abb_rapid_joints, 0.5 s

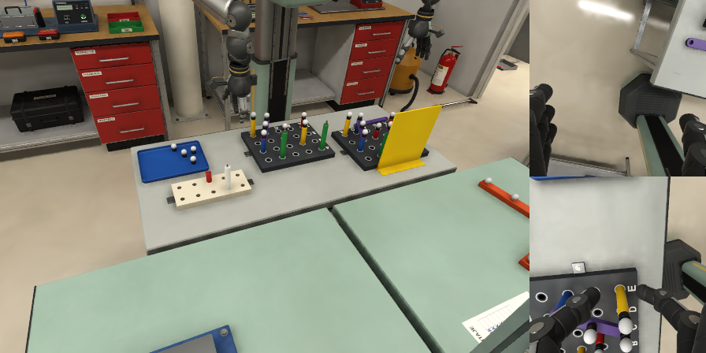R joints 87 83 -107 112 -75 -5 -51, 370 -458 975, -6 2 -100, -98 18 6, 37, tips 0 -28 145, 23 98 133, 0 27 146, -23 102 129. L joints 118 61 -131 125 -70 2 -120, 413 317 1053, 0 0 -100, 0 -100 0, 126, tips 0 76 145, 23 -74 147, 0 -74 147, -23 -74 147. Torso joints 873. Base. Camera 1234 -916 1540, -63 42 -65, 52 85 4
T_ROB_R: MoveAbsJ [87.4,82.5,-106.8,111.7,-74.6,-5.1,-51.5], vmax, fine, tool0;
T_ROB_R: g_MoveTo 36.6;
T_ROB_R: Set_thumb [0.0,-27.8,145.1];
T_ROB_R: Set_index [23.0,98.3,133.0];
T_ROB_R: Set_middle [0.0,26.5,146.5];
T_ROB_R: Set_ring [-23.0,102.1,129.2];
T_ROB_L: MoveAbsJ [118.1,60.9,-130.5,125.4,-69.7,2.1,-119.9], vmax, fine, tool0;
T_ROB_L: g_MoveTo 126.1;
T_ROB_L: Set_thumb [0.0,75.7,144.9];
T_ROB_L: Set_index [23.0,-74.0,146.6];
T_ROB_L: Set_middle [0.0,-74.0,146.6];
T_ROB_L: Set_ring [-23.0,-74.0,146.6];
Set_torso [873.4];
Set_base [0.0,0.0,0.0];

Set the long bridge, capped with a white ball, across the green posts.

T_ROB_R: MoveAbsJ [81.5,86.7,-107.8,94.6,-67.0,-1.7,-72.3], vmax, fine, tool0;
T_ROB_R: g_MoveTo 36.5;
T_ROB_R: Set_thumb [0.0,-27.7,145.2];
T_ROB_R: Set_index [23.0,102.3,129.1];
T_ROB_R: Set_middle [0.0,26.4,146.6];
T_ROB_R: Set_ring [-23.0,101.9,129.4];
T_ROB_L: MoveAbsJ [118.1,60.8,-130.5,125.3,-69.7,2.1,-119.9], vmax, fine, tool0;
Set_base [0.0,-0.1,0.0];
